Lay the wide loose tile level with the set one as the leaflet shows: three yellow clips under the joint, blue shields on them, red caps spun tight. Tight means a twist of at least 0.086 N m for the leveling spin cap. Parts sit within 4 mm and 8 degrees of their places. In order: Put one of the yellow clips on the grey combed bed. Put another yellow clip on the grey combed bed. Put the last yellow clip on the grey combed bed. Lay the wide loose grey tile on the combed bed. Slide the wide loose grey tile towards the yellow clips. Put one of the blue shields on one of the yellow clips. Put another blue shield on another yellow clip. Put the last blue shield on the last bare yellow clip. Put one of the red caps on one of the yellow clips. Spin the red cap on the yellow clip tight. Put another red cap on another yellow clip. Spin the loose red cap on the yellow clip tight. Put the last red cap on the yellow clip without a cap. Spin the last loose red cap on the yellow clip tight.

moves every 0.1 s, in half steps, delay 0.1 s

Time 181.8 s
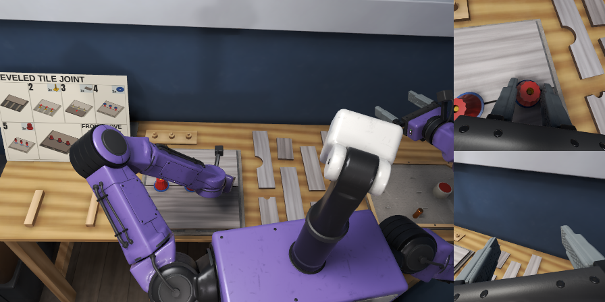C551 R622664428466529590589479540094e675707331 L513747419520579557594501466037e448644362

L498506499469490508500
L498504499462488510500
L498504499460486510500
L498502499458486509500
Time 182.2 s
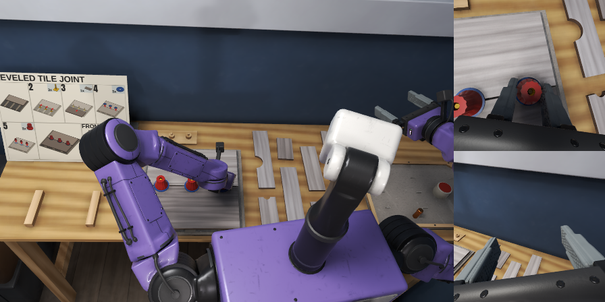C551 R622664428467529590589479540094e675707331 L513748418515587548595500470037e455639363

L500504497458484509500
L500502497458486509500
L501504493457486508500
L501504493457486508500
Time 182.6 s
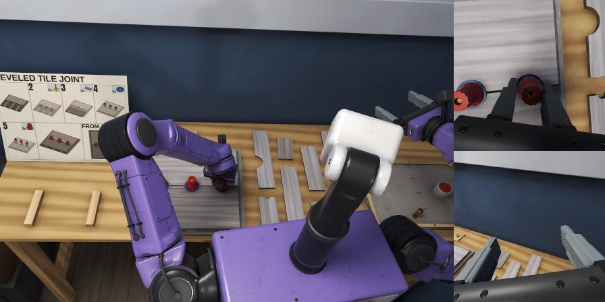C551 R622664428467529590589479540094e675707331 L512748419507595529597499478037e463636365

L501502493458486509500
L501502493462484507500
L501500496470456504500
L501500496482414500500e523502510
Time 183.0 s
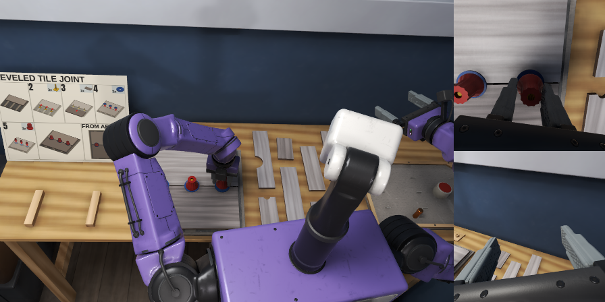C551 R622664428467529590589479540094e675707331 L512749418501600508599500485037e463641369

L501500498493378499500
L498500499497358500500
L500498500500350500500e530478496
L500500500500348500500
